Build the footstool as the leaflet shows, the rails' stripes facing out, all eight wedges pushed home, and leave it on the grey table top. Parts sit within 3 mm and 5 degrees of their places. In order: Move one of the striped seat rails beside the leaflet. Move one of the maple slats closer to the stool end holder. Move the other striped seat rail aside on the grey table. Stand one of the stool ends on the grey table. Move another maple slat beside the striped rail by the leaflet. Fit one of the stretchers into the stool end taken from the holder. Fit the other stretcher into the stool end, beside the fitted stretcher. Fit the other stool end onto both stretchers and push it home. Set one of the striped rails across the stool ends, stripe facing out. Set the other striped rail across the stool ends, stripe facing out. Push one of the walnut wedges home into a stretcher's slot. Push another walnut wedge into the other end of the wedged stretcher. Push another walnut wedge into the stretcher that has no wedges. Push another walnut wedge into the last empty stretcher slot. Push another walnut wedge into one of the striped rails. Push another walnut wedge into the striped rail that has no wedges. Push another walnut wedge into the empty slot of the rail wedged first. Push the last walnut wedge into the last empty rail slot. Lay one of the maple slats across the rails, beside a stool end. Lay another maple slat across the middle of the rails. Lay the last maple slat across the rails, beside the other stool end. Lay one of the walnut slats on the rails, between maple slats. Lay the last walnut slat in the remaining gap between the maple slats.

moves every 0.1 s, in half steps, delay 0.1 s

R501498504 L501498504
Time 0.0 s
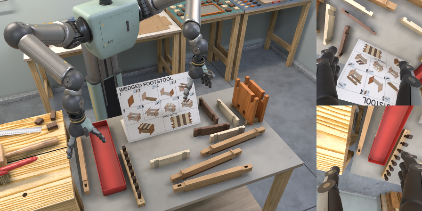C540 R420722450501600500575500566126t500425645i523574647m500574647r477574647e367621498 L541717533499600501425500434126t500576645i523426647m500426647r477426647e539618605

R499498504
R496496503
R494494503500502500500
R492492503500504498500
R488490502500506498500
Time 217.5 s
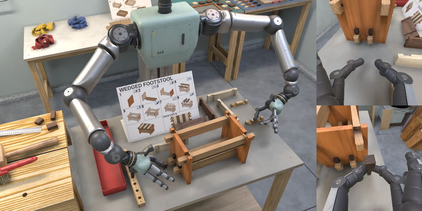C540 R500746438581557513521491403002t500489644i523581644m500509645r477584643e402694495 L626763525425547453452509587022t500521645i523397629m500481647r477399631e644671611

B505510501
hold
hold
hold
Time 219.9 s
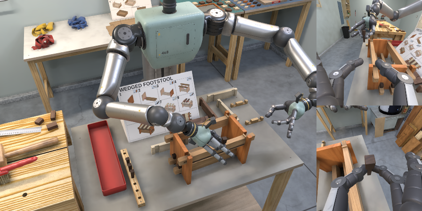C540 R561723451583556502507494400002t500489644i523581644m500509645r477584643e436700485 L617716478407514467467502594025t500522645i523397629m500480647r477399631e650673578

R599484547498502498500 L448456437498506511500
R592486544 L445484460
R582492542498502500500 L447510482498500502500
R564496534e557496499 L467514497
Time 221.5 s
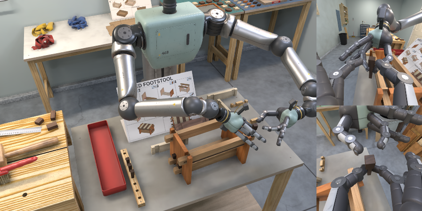C540 R593720465583555500505493400002t500489644i523581644m500509645r477584643e463701483 L601715467405505470470499595025t500522645i523397629m500480647r477399631e644680567

L476512500
L482506501
L488502502t500499500m500502500r500498498
L492500501t500495500m500506500
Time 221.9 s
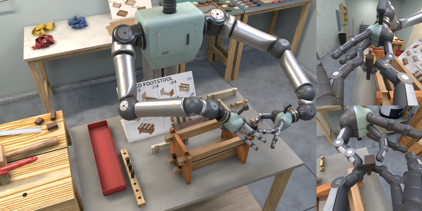C540 R593720465583555500505493400002t500489644i523581644m500509645r477584643e463701483 L598717467405505470470498595025t500522645i523397629m500480647r477399631e644682567

hold
L494500501t500495500m500506500
Lt500495500m500506500
Lt500499500m500502499
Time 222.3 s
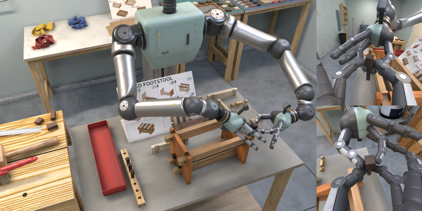C540 R593720465583555500505492400002t500489644i523581644m500509645r477584643e463701483 L598717467405505470470498595015t500518645i523397629m500485647r477400632e644682567

Lt500489495i500502501m500519491r500499499
Lt500478489i500504504m500534479r500502501
Lt500470483i500506505m500543469r500505504
Li500506505m500542470r500506504
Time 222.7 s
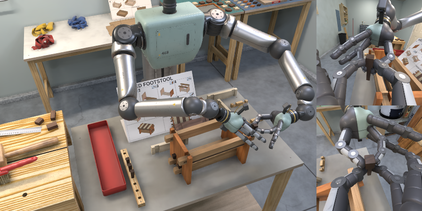C540 R593720465583555500505492400002t500489644i523581644m500509645r477584643e463701483 L597717467405505470470498595011t500516644i523400632m500487646r477403634e644683567

Li500506505r500504503
Li500506505r500502502
Li500507505m500542470
hold
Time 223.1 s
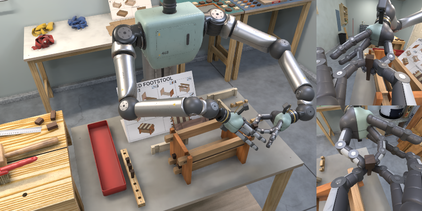C540 R593720465583555500505492400002t500489644i523581644m500509645r477584643e463701483 L597717467405505470470498595010t500515644i523407637m500487646r477411640e643683567

Lr500501500
Rt500521489i500499500m500468480r500504498 Li500502501r500502501
Rt500508497m500488495r500501499 Li500502501r500504502
Rt500499500i500501500m500500501r500499500 Li500502501r500505503
Ri500501500m500501500r500499501 Li500503502r500505503
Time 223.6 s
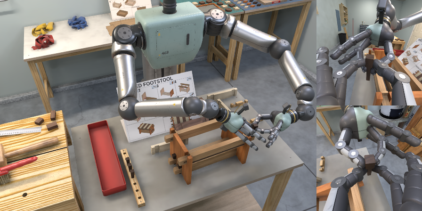C540 R593720465583555500505492400003t500489644i523580644m500510646r477586642e463701483 L597717467405505470470498595010t500515644i523413641m500487646r477412641e643683567

Rt500499499
Rm500500499
Rt500497500i500504498m500502500r500502499
Rt500494501i500510494m500506500r500508495
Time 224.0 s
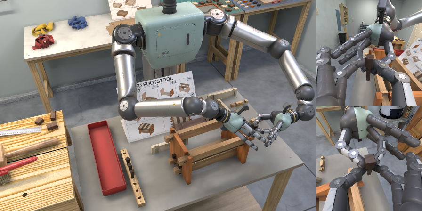C540 R593720465583555500505492400008t500486644i523582644m500512646r477585642e463701483 L597717467405505470470498595010t500515644i523415643m500487646r477417643e644683567

Rt500493501i500515490m500506500r500508494 Li500499499r500501500
Rt500496501i500514490m500504500r500512491
R496498501i500510492r500509493
R490496500i500507494 Li500502501r500503501
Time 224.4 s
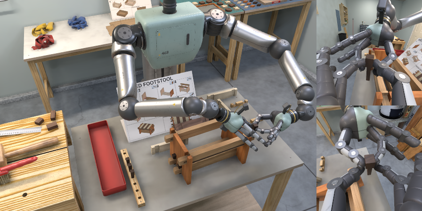C540 R593720465583555500505492400019t500481645i523596635m500518646r477594637e463701483 L598717467405505470470498595010t500515644i523415642m500487646r477419644e643683567

R482496499i500505496r500505496
R471498496r500505496
R461498494 Li500503501r500502501
R455496495r500502498
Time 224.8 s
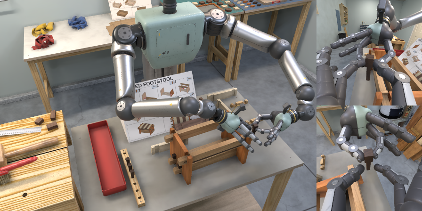C540 R588720464583555500505492400019t500481645i523603629m500518646r477601631e460701483 L598717467405505470470498595010t500515644i523417643m500487646r477421645e643683567

R457496495
R471498496r500502498 Li500503501
hold
hold
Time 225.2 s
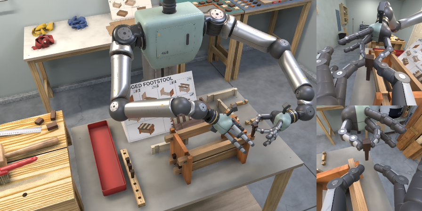C540 R581720463583555500505492400019t500481645i523602629m500518646r477600631e453702483 L597717467405505470470498595010t500515644i523421644m500487646r477422645e644683567

hold
R489500530498498502500 L515500506476498492500
R477500562496494503500 L530504511453498483500
R472500590495488507500e484500501 L535506515442498479500
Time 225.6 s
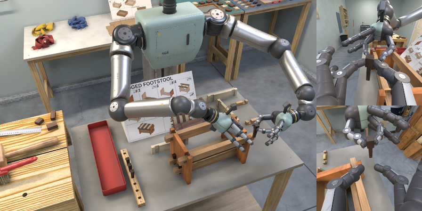C540 R580720467583556501507492401019t500481645i523602629m500518646r477601631e453703484 L600718467405505468469511594010t500515644i523422645m500487646r477422645e644682567

R471498602494482513500 L528506514437498475500
R479500613492480515500 L528506510435498474500
R493504608491484518500 L526506508435500474500
R522520575492490515500 L523506506435500474500
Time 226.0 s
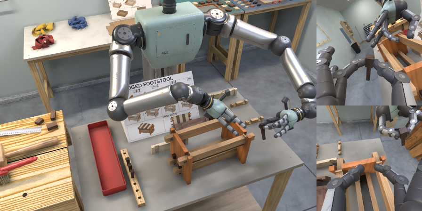C540 R576721489577564507519488403019t500481645i523602629m500518646r477601631e451702484 L607719469407506465475558578010t500515644i523422645m500487646r477422645e646681571

R547536531496494511500 L520506509437500473500
R545546505499496506500 L520508509437500471500
R527544494499498504500 L517506507437500471500
R507526495 L515506506437500471500
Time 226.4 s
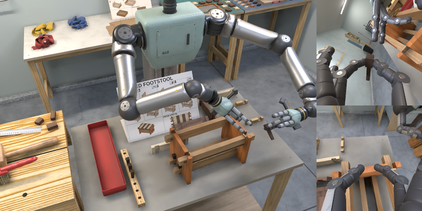C540 R585731495571570509525487404019t500481645i523602629m500518646r477601631e464703484 L613722471408507462493593535010t500515644i523422645m500487646r477422645e647680574

R498506498 L513506508436500470500
L513510508436500470500
L513510508436502470500
L511514506438502469500e496506485
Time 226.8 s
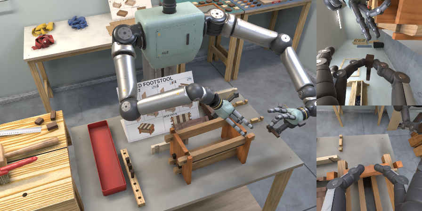C540 R585732495571570508525486404019t500481645i523602629m500518646r477601631e464703485 L616724472409508459512599494010t500515644i523422645m500487646r477422645e647680575

L511514504438502467500
L507514505438504469500
L505516505438504467500
L503518504438504467500
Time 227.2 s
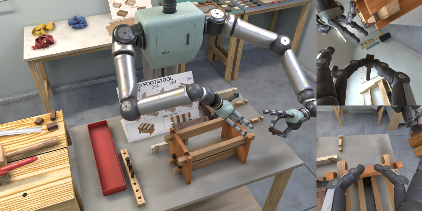C540 R585732495571570508525486404019t500481645i523602629m500518646r477601631e464703485 L619728473410510457532580450010t500515644i523422645m500487646r477422645e646681573

L502516502436504468500
L498520502438506469500
L496520501440506467500
L496518499440506467500
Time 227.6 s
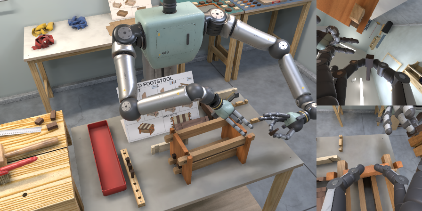C540 R585732495571570508525486404019t500481645i523602629m500518646r477601631e464703485 L620732473411510456544538419010t500515644i523422645m500487646r477422645e644684570

L494518499438506467500
L492520499438506467500e471542472
L492520499438508467500e469544470
L489522498440508467500e467544473
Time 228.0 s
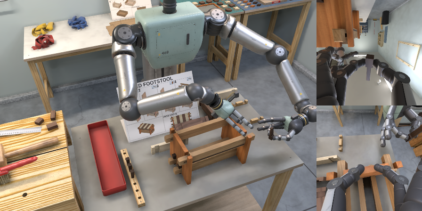C540 R585732495571570508525486404019t500481645i523602629m500518646r477601631e464703485 L619738472411512456541480411010t500515644i523422645m500487646r477422645e639692564

L488520498440508469500e466544475
L485520496438510469500e464544475
L485522496438510467500e462542476
L485522496438510467500
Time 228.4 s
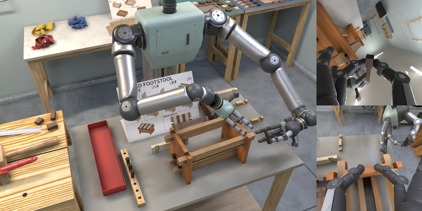C540 R585732495571570508525486404019t500481645i523602629m500518646r477601631e464703485 L618742471411512457527439426010t500515644i523422645m500487646r477422645e634698561

L483522495438510469500
L479524493440510469500
L474522490440510469500
L468516487447510474500
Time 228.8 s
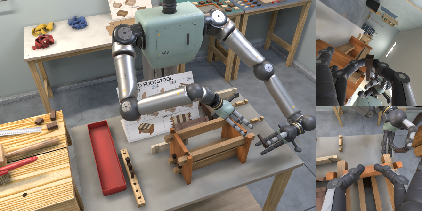C540 R585732495571570508525486404019t500481645i523602629m500518646r477601631e464703485 L615748469410514458504408461010t500515644i523422645m500487646r477422645e626706556

L463510486460506480500
L472504492478504489500
hold
L496496503
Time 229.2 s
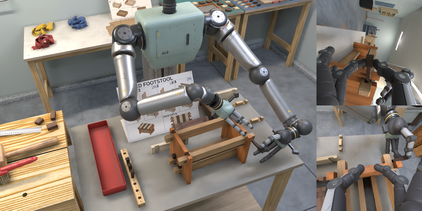C540 R585732495571570508525487404019t500481645i523602629m500518646r477601631e464703485 L609751467410513459492402485010t500515644i523422645m500487646r477422645e620709551

hold
R498500500
R499506496500502498500
R499514494499502496500
